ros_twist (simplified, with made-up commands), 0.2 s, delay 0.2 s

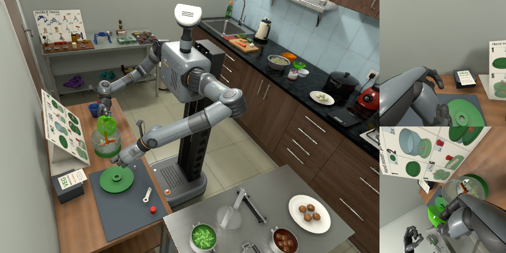R 494 -26 1024, 1 97 25, 38 22 -90, 0, tips 16 40 124, 24 55 125, 6 53 125, -13 42 57. L 516 302 1026, 18 -45 -88, -93 -36 0, 21, tips 17 -20 107, 26 -72 109, 6 -44 75, -13 -40 66. Base. Camera 697 1022 1892, -45 -60 -66, -86 50 12

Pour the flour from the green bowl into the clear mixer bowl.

right_twist: {linear: {x: -0.056, y: 0.041, z: 0.036}, angular: {x: -0.69, y: -0.66, z: 0.46}}
right_gripper: {position: 0.000}
right_thumb: {thumb_x: 0.000, thumb_y: 0.000, thumb_z: 0.000}
right_index: {index_x: 0.000, index_y: 0.000, index_z: 0.000}
right_middle: {middle_x: 0.000, middle_y: 0.000, middle_z: 0.000}
right_ring: {ring_x: 0.000, ring_y: 0.000, ring_z: 0.000}
left_twist: {linear: {x: 0.000, y: 0.000, z: 0.000}, angular: {x: 0.00, y: 0.00, z: 0.00}}
left_gripper: {position: 0.021}
left_thumb: {thumb_x: 0.000, thumb_y: 0.000, thumb_z: 0.000}
left_index: {index_x: 0.000, index_y: 0.000, index_z: 0.000}
left_middle: {middle_x: 0.000, middle_y: 0.000, middle_z: 0.000}
left_ring: {ring_x: 0.000, ring_y: 0.000, ring_z: 0.000}
cmd_vel: {linear: {x: 0.000, y: 0.000}, angular: {z: 0.00}}
